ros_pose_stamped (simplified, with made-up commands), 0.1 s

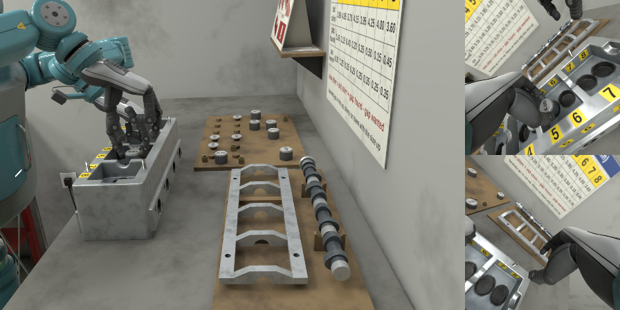R 608 -193 203, 3 0 -100, 99 11 3, 27, tips 15 18 124, 16 76 125, 6 43 74. L 534 -56 112, 2 -1 -100, -99 -11 -2, 17, tips 16 -25 124, 15 -69 125, 6 -45 62. Base. Camera 877 -846 430, -14 92 -38, 99 13 -4
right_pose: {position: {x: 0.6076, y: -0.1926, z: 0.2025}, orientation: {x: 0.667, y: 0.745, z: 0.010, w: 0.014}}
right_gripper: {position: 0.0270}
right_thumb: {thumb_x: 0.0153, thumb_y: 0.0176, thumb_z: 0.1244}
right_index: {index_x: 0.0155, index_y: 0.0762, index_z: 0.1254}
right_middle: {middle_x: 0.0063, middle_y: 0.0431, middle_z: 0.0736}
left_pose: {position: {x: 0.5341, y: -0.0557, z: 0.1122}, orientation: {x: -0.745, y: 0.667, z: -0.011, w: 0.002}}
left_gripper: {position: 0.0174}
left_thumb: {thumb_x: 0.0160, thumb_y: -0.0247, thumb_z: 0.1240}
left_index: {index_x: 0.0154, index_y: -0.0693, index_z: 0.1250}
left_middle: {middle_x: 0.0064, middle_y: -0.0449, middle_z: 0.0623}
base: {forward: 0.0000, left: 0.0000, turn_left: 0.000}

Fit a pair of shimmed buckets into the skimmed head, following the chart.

right_pose: {position: {x: 0.6073, y: -0.1926, z: 0.2025}, orientation: {x: 0.667, y: 0.745, z: 0.011, w: 0.014}}
right_gripper: {position: 0.0272}
right_thumb: {thumb_x: 0.0154, thumb_y: 0.0178, thumb_z: 0.1243}
right_index: {index_x: 0.0156, index_y: 0.0763, index_z: 0.1254}
right_middle: {middle_x: 0.0063, middle_y: 0.0431, middle_z: 0.0735}
left_pose: {position: {x: 0.5340, y: -0.0556, z: 0.1094}, orientation: {x: -0.745, y: 0.667, z: -0.011, w: 0.003}}
left_gripper: {position: 0.0021}
left_thumb: {thumb_x: 0.0173, thumb_y: -0.0377, thumb_z: 0.1209}
left_index: {index_x: 0.0172, index_y: -0.0573, index_z: 0.1220}
left_middle: {middle_x: 0.0064, middle_y: -0.0449, middle_z: 0.0622}
base: {forward: 0.0000, left: 0.0001, turn_left: 0.000}
